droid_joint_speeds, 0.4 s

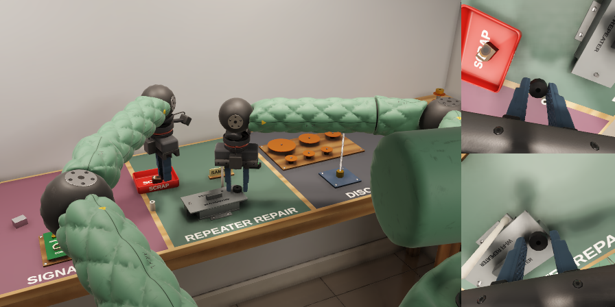R joints 94 51 -93 98 -88 90 -88, 816 -308 829, 0 0 -100, -71 -71 0, 33. L joints 99 0 -101 53 -77 86 134, 953 -169 862, 0 0 -100, -99 15 0, 24. Torso joints 472. Camera -88 461 1560, 68 -56 -47, -64 -76 -2

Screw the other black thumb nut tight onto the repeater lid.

[0.00, -0.01, 0.00, 0.00, -0.01, 0.01, -0.13, 1.00, 0.00, 0.00, 0.00, 0.00, 0.00, 0.00, 0.00, 1.00, 0.000]
